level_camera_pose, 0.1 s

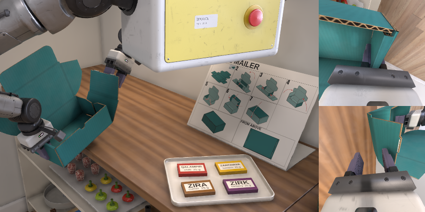R -171 416 1196, -36 81 -46, -50 -58 -64, 50. L -356 571 952, 18 96 23, -57 29 -77, 9. Base. Camera 1402, 0 39 92, 100 0 0
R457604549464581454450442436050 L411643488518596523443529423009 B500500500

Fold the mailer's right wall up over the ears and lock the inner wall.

R451609540458573446455432442050 L412643489513598516441521422000
